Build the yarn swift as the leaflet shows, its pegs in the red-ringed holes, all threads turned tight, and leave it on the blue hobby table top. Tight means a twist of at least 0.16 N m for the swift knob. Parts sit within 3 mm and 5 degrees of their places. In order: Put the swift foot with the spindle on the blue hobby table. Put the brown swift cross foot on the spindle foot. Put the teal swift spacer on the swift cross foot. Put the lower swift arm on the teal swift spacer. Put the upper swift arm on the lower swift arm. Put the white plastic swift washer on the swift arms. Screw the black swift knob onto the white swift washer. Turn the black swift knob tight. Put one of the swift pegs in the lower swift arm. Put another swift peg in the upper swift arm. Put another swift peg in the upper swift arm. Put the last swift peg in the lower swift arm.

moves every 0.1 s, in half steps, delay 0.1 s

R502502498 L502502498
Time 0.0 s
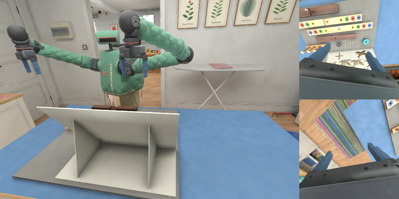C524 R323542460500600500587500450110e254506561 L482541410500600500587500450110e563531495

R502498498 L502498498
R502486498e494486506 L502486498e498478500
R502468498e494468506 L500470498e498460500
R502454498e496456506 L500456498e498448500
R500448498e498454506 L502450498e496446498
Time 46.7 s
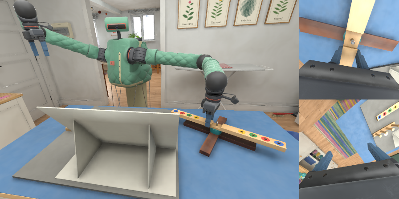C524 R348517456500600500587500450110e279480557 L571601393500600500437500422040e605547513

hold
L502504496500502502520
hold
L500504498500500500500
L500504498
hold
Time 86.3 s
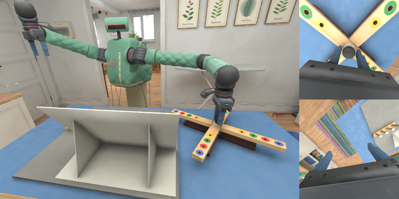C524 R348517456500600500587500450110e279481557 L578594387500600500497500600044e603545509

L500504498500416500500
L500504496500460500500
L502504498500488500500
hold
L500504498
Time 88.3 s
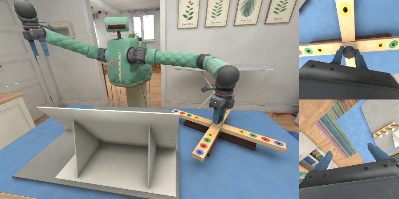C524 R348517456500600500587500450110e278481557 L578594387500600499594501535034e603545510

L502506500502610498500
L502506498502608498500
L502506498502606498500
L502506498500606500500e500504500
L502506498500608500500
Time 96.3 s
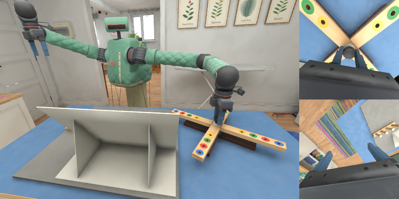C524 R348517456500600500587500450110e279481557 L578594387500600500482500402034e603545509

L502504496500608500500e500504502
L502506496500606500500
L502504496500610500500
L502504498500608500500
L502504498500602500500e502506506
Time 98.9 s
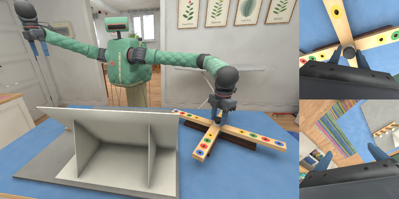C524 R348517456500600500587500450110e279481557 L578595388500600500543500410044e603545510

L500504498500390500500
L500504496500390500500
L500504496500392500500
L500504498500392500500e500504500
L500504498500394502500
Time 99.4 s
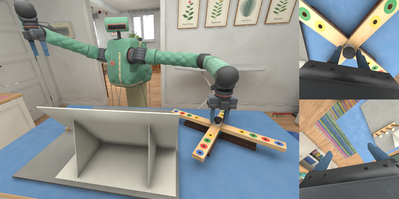C524 R348517456500600500587500450110e279481557 L578595387500600500600500499044e603545510

L500504496500392502500
L502506498502390500500e500504502
L500504498502392500500
L500502496500392500500
L500504498500392500500
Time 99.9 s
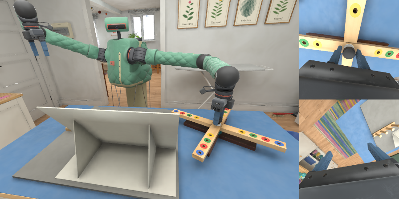C524 R348517456500600500587500450110e279481557 L578595387500600500563500578044e603546509

L502504498500390500500e500506500
L502504498500392500500
L500504496500392500500
L500506498500398500500
L500504498500436500500
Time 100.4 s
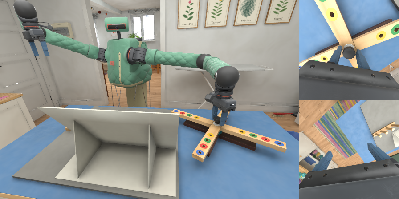C524 R348517456500600500587500450110e279481557 L578595387500600500460500592044e603545509

L500504498500476502500
hold
hold
L502504496500502500460
L502504496500500500460
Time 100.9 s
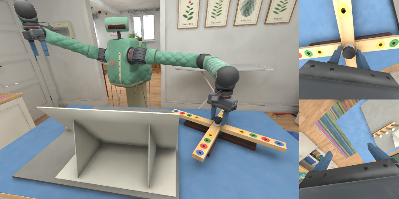C524 R348517456500600500587500450110e279481557 L578595387499600500451500587043e603545510

L500504498500500500460
L500504498500500500490
L500504498502508500490
L500504498502546500490e498506498
L500504498500586500500
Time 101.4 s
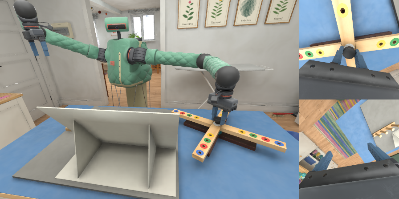C524 R348517456500600500587500450110e279481557 L578595387500600500463500593034e603546509

L500504498500604500500
L500504498500608500500
L500504498500610500500e500504500
L500504498500608500500
L500504498500608500500
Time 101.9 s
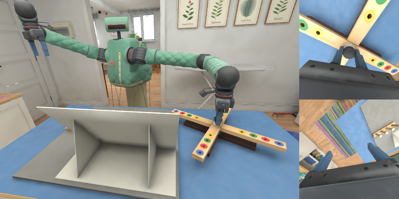C524 R348517456500600500587500450110e279481557 L578595387499600500557501582034e603546509

L500504498500610500500
L500504498500608500500e500504502
L500504498500608500500
L500504498500610500500
L500504498500610500500
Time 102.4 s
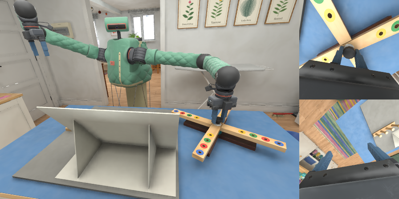C524 R348517456500600500587500450110e279481557 L578595387499600500600501506034e603546509

L500504498500610500500e500506502
L500504498500610500500
L500504498500608500500
L502504498500608500500
L502504498500606500500e500504500
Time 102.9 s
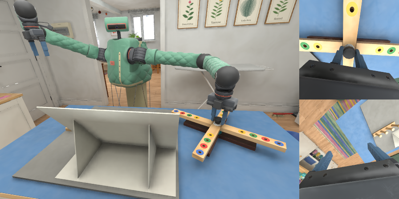C524 R348517456500600500587500450110e278481557 L578595387500600500558500418034e603545509

L502504498500606500500
L502504498500608500500
L502504498500608500500
L502504496500608500500e500506502
L502504496500610500500
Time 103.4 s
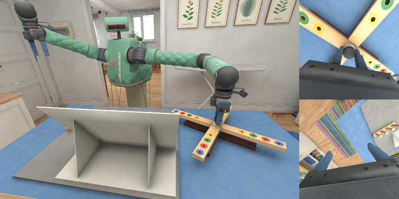C524 R348517456500600500587500450110e279481557 L578595388500600500452500412034e603545510

L502504496500606500500
L502504496500608500500
L502504496500610500500
L502504496500602500500e500506502
L500504496500564500500
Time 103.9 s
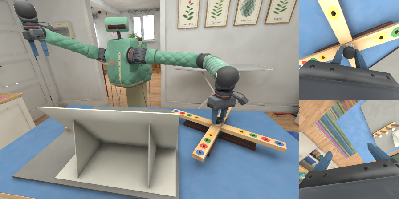C524 R348517456500600500587500450110e279481557 L578595388500600500400500491034e603545509

L500504496500522500500
hold
hold
L502504496500500502510
hold
hold
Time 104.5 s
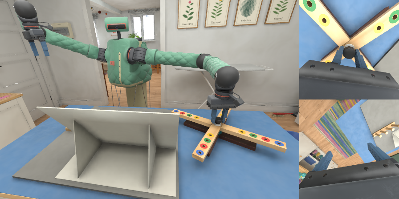C524 R348517456500600500587500450110e279481557 L578595388500600500400500501034e603545509

hold
L500504498500492500500
L500504498500454500500
L500504498500414500500
L500504498500396500500
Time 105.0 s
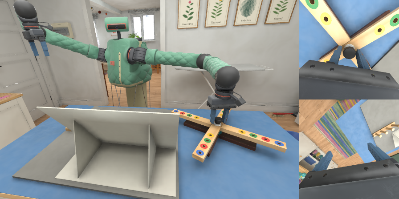C524 R348517456500600500587500450110e279481557 L578595387500600500402499479044e603545510

L500504498500392500500e500506500
L500504496502392500500
L500504496502390500500
L500506498500392500500
L500504498500394500500e502506506
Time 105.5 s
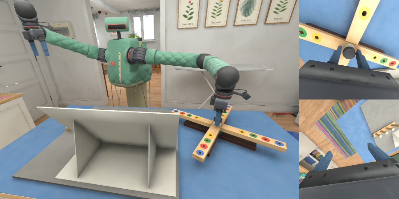C524 R348517456500600500587500450110e279481557 L578595387500600500457500410044e603545509

L502502498500394500500
L500504496502394500500
L500506498502390500500
L500504496500392500500e500508502
L502504498500394500500
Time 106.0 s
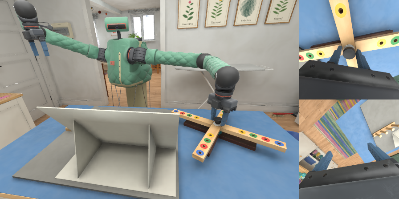C524 R348517456500600500587500450110e279481557 L578595387500600500561500421044e603545509

L500504498500392500500
L500506498502392500500
L500504496500390500500e500502500
L500502496500392500500
L500502498500390502500
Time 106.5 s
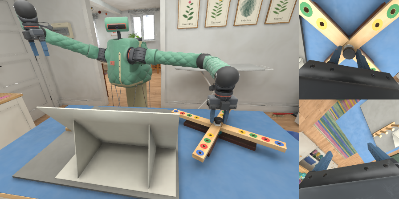C524 R348517456500600500587500450110e279481557 L578595387500600500600500498044e603545509

L502504498500392502500e502502504
L502506498500390500500
L500504496502394500500
L500504498502392500500e500504502
L500504498500390500500
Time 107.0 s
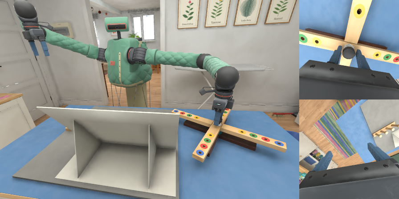C524 R348517456500600500587500450110e279481557 L578595387500600500546500589044e603545509

L500504498500392500500
L502504498500392500500e500506500
L500504496500398500500
L500504496500438500500
L500504498500478500500
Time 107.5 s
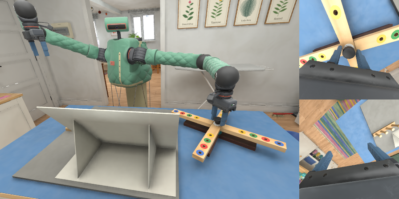C524 R348517456500600500587500450110e279481557 L578595387500600500454500589044e603546509

L502504498
hold
hold
hold
L500504498500500500460
L500504498500500500460
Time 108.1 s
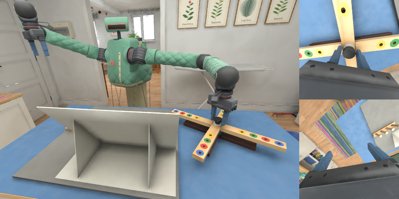C524 R348517456500600500587500450110e279481557 L578595387500600500451500587044e603546510

L500504496500500500460
L500504496502500500461
hold
hold
L500504498500524500500
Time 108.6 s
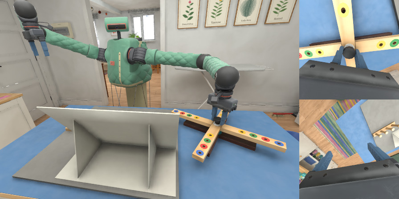C524 R348517456500600500587500450110e279481557 L578595387500600500451500587034e603546509

L500504498500568500500
L500504498500598500500
L500504498500606500500e500504500
L500504498500612500500
L500504498500612500500
